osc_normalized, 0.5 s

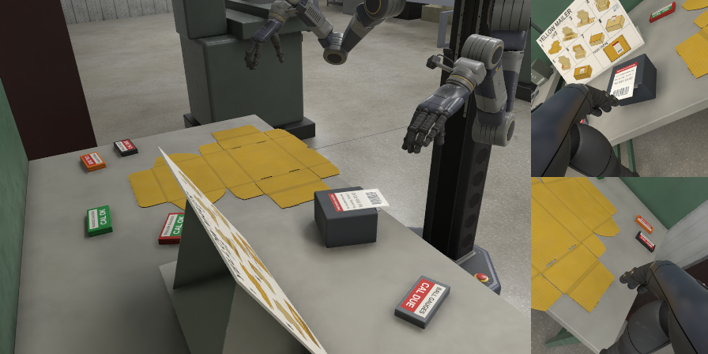R 390 -438 1018, 0 0 -100, 100 0 0, 96, tips 15 -12 123, 21 106 124, 4 106 125, -13 107 122, -28 104 102. L 422 248 950, 17 0 -98, -98 0 -17, 96, tips 15 12 123, 21 -106 124, 4 -106 125, -13 -107 122, -28 -104 102. Base. Camera 1235 851 1380, -47 -75 -46, -83 56 -6

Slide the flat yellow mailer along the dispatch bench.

[-0.005, -0.012, -0.003, 0.004, -0.001, 0.000, -1.00, 0.000, 0.000, 0.000, 0.000, 0.000, 0.000, 0.000, 0.000, 0.000, 0.000, 0.000, 0.000, 0.000, 0.000, 0.000, -0.004, -0.012, 0.005, 0.004, -0.001, 0.000, -1.00, 0.000, 0.000, 0.000, 0.000, 0.000, 0.000, 0.000, 0.000, 0.000, 0.000, 0.000, 0.000, 0.000, 0.000, 0.000, 0.097, -0.581, -0.271]
